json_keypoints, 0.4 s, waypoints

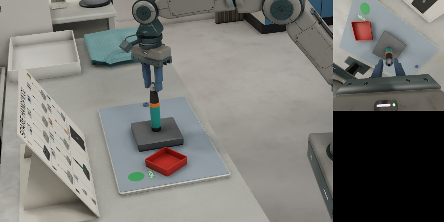R 633 -64 186, -1 0 -100, 78 -63 -1, 30. Base. Camera 529 1363 852, 4 -88 -47, -100 -2 -5
{"arm": {"points": [633.5, -63.9, 305.9, 613.1, -47.8, 186.0, 652.3, -79.6, 185.7]}, "base": [0.0, 0.0, 0.000]}

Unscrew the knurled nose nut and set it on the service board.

{"arm": {"points": [632.5, -64.5, 306.5, 630.3, -38.4, 186.7, 634.4, -88.7, 186.3]}}
